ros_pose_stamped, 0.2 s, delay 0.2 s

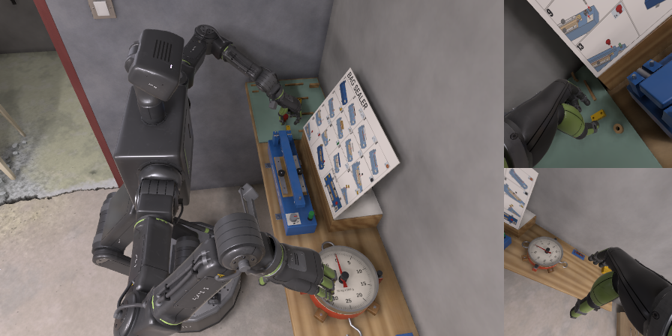R 342 -477 428, 0 0 -100, 100 0 0, 96, tips 15 -12 123, 21 106 124, 4 106 125, -13 107 122, -28 104 102. L 465 322 50, 0 -1 -100, -100 0 0, 22, tips 15 -21 124, 15 -72 125, 6 -43 74, -10 -40 66, -21 -39 60. Base. Camera 233 -730 1095, 5 62 -79, 100 -5 3
right_pose: {position: {x: 0.3423, y: -0.4773, z: 0.4284}, orientation: {x: 0.706, y: 0.708, z: 0.000, w: 0.000}}
right_gripper: {position: 0.0960}
right_thumb: {thumb_x: 0.0150, thumb_y: -0.0120, thumb_z: 0.1231}
right_index: {index_x: 0.0211, index_y: 0.1056, index_z: 0.1242}
right_middle: {middle_x: 0.0040, middle_y: 0.1063, middle_z: 0.1253}
right_ring: {ring_x: -0.0125, ring_y: 0.1067, ring_z: 0.1216}
right_little: {little_x: -0.0281, little_y: 0.1044, little_z: 0.1022}
left_pose: {position: {x: 0.4654, y: 0.3224, z: 0.0505}, orientation: {x: 0.706, y: -0.708, z: 0.005, w: 0.002}}
left_gripper: {position: 0.0218}
left_thumb: {thumb_x: 0.0153, thumb_y: -0.0211, thumb_z: 0.1244}
left_index: {index_x: 0.0152, index_y: -0.0723, index_z: 0.1252}
left_middle: {middle_x: 0.0060, middle_y: -0.0435, middle_z: 0.0739}
left_ring: {ring_x: -0.0099, ring_y: -0.0402, ring_z: 0.0658}
left_little: {little_x: -0.0209, little_y: -0.0388, little_z: 0.0596}
base: {forward: 0.0000, left: 0.0000, turn_left: 0.000}

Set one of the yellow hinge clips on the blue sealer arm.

right_pose: {position: {x: 0.3423, y: -0.4776, z: 0.4284}, orientation: {x: 0.706, y: 0.708, z: 0.000, w: 0.000}}
left_pose: {position: {x: 0.4657, y: 0.3252, z: 0.0313}, orientation: {x: 0.706, y: -0.708, z: 0.003, w: 0.004}}
left_gripper: {position: 0.0219}
left_thumb: {thumb_x: 0.0154, thumb_y: -0.0206, thumb_z: 0.1244}
left_index: {index_x: 0.0152, index_y: -0.0717, index_z: 0.1251}
left_middle: {middle_x: 0.0059, middle_y: -0.0436, middle_z: 0.0740}
left_ring: {ring_x: -0.0099, ring_y: -0.0402, ring_z: 0.0655}
left_little: {little_x: -0.0210, little_y: -0.0389, little_z: 0.0591}
base: {forward: 0.0000, left: 0.0001, turn_left: 0.000}
